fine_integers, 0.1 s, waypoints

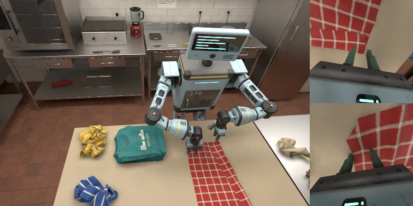R 407 -112 839, 1 0 -100, -1 100 0, 48. L 348 68 917, 1 0 -100, -100 0 -1, 32. Base. Camera 1150 -498 2004, -74 10 -67, 11 99 3
40686,-11249,83865,-128,31268,58,4806,34810,6833,91666,-22219,22167,-108,3189,0,0,0

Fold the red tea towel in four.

40624,-11153,83342,-128,31262,67,4806,34812,6810,91656,-22174,22197,-95,3189,-34,6,1
